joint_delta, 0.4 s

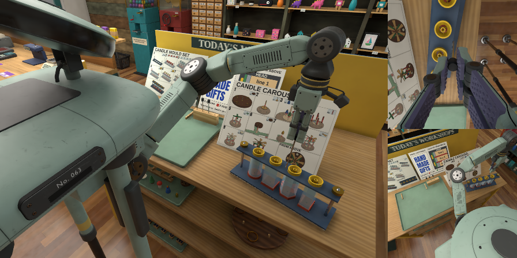R joints 16 123 76 74 60 111 -3, 478 -444 275, -1 2 -100, -99 11 1, 11. Torso joints 621. Base. Camera -120 -442 652, 72 40 -56, 48 -88 -2

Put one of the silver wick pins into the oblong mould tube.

R656490577312560513561490
